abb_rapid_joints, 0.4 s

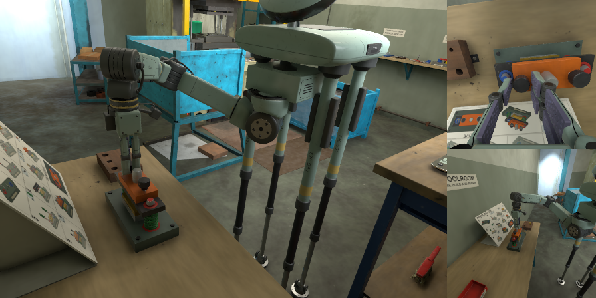R joints 65 108 -72 102 -68 103 -122, 680 -85 143, 0 -1 -100, 28 96 0, 32. Torso joints 614. Base. Camera 1000 522 523, -67 -60 -44, -69 72 7
MoveAbsJ [65.1,108.3,-72.1,101.7,-68.2,103.0,-121.6], vmax, fine, tool0;
g_MoveTo 32.4;
Set_torso [614.1];
Set_base [0.0,0.0,0.0];

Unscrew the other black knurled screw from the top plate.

MoveAbsJ [67.2,114.4,-76.3,101.7,-63.0,97.2,-68.7], vmax, fine, tool0;
